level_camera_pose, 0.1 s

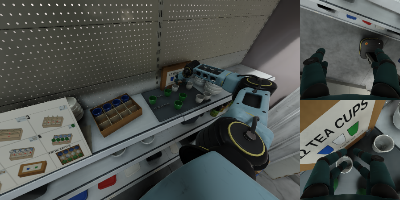R 239 443 688, -5 80 59, 97 18 -17, 12, tips 18 -14 131, 19 14 131, -19 14 131, -19 -14 131. L -521 419 -162, 0 100 0, 74 0 67, 112, tips 19 66 131, 19 -66 131, -19 -66 131, -19 66 131. Base. Head -42 43. Camera 543, 0 69 73, 100 0 0
R560611422495580559597518483012t500500500i500500500m500500500r500500500 L370605210500600500574500567112t500500500i500500500m500500500r500500500 B500500500 E500500

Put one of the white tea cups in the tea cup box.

R559611422
